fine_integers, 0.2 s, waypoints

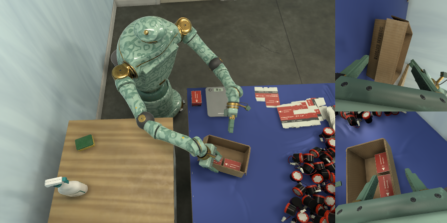R 810 -222 164, 53 27 -81, 44 -90 -1, 69. L 739 -19 126, 53 -72 -44, 19 -40 89, 110. Camera 888 -550 1345, -36 27 -89, 71 70 -7
80964,-22232,16368,-27785,-6347,-9026,6928,73923,-1861,12591,19801,5598,4551,10957

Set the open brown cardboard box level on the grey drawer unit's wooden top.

81194,-22116,15329,-27785,-6347,-9026,6928,74685,-2532,12157,19788,5625,4505,11000
